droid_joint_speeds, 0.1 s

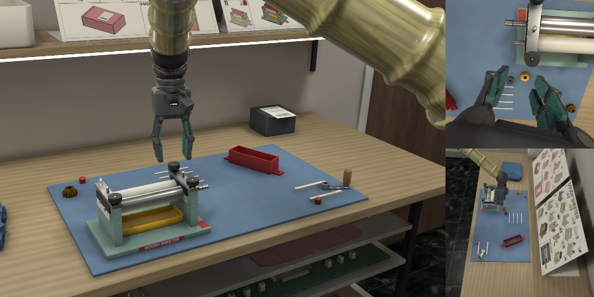R joints 123 17 -69 98 57 -61 -8, 448 -816 140, -1 4 -100, 100 -1 -1, 52. Torso joints 604. Base. Camera 653 220 562, -28 -89 -37, -96 29 3

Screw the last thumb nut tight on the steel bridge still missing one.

[0.11, 0.36, 0.26, -0.09, -0.18, 0.46, -1.36, 0.51, -0.008, 0.000, 0.000, 0.00]
